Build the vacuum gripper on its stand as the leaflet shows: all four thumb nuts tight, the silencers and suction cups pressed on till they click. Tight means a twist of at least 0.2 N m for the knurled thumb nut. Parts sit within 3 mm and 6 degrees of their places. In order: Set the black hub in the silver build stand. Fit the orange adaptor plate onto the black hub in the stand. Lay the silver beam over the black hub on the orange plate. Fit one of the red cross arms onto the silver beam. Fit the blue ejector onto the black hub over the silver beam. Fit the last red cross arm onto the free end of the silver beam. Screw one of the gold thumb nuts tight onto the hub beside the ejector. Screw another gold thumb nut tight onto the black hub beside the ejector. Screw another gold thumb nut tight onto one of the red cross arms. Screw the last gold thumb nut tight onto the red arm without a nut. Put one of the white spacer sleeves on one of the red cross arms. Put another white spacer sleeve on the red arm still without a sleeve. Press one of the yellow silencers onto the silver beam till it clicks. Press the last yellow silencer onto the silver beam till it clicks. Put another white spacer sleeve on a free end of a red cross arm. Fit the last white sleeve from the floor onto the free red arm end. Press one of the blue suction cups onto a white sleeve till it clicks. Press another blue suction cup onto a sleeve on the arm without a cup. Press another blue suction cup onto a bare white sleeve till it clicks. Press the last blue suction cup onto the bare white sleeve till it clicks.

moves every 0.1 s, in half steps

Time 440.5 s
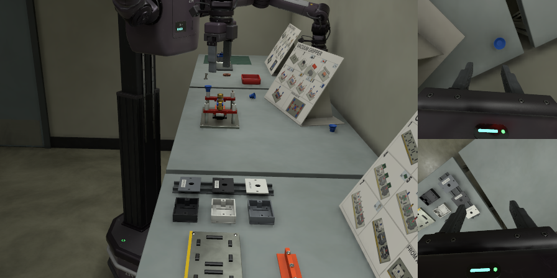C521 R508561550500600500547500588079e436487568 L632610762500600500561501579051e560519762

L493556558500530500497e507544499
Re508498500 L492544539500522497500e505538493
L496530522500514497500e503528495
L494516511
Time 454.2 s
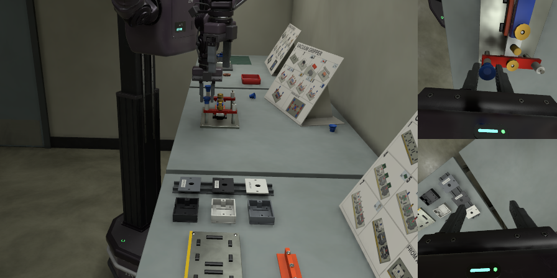C521 R508562549500600500547500588079e436487568 L500611639500600500600500496028e547502681

L500498503
hold
hold
hold
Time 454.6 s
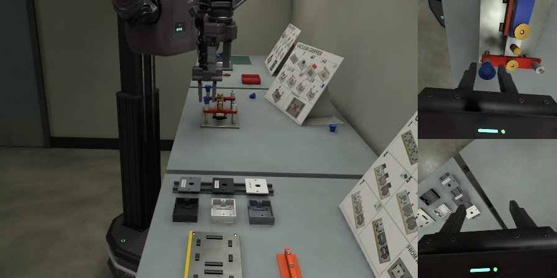C521 R508562549500600500547500588079e436487568 L500611639500600500600500496038e547502681

L498496504
L498482504
L500466503
L505466506
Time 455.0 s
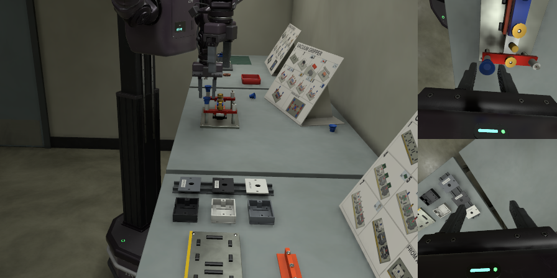C521 R508562549500600500547500588079e436487568 L501606639500600500600500496038e548500683

L513474512
L533482519500496500500
L552486528500494500500e526484550
L573488539500492500500e532484566
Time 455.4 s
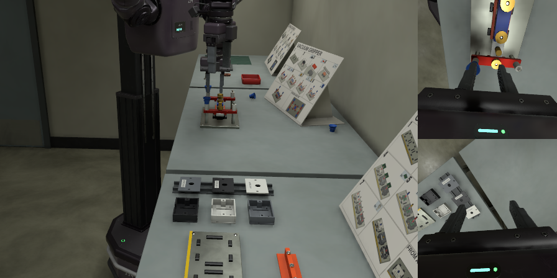C521 R508562549500600500547500588079e436487568 L510603644500600500600500499038e552496690

L587490546500488500503e537490580
L591496550500484500500e535496584
L589500552500482500504e528500582
L584506546501480499500
